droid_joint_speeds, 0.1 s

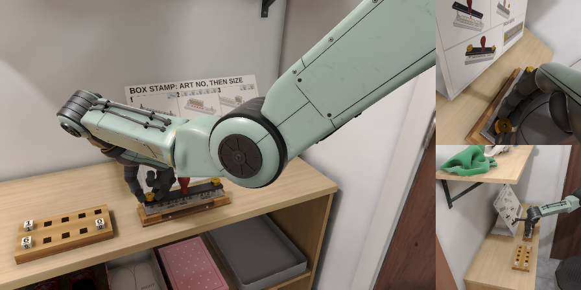R joints -57 33 57 -32 -106 114, 479 408 67, 0 3 -100, 47 -88 -3, 18, tips 18 36 148, 31 74 150, 8 73 149, -13 51 67. Torso joints 736. Camera -139 291 508, 89 -6 -45, -6 -100 3

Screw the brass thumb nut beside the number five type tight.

[0.07, 0.40, -0.74, 0.35, -0.11, 0.99, 0.97, 0.000, 0.000, 0.000, 0.000, 0.000, 0.000, 0.000, 0.000, 0.000, 0.000, -0.004, 0.021, -0.001]
